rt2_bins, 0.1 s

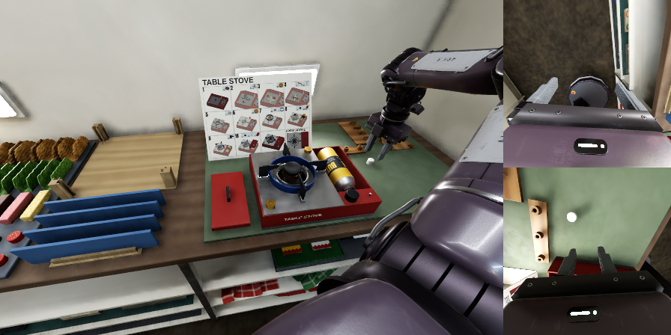R 313 -701 107, -1 1 -100, -98 21 1, 40. L 354 447 163, 0 0 -100, 71 -71 0, 110. Base. Head -36 43. Camera 120 -50 539, 59 -43 -68, -59 -81 0

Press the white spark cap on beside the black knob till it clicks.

0 131 115 125 128 128 128 162 128 128 128 128 128 128 0 128 128 128 128 128
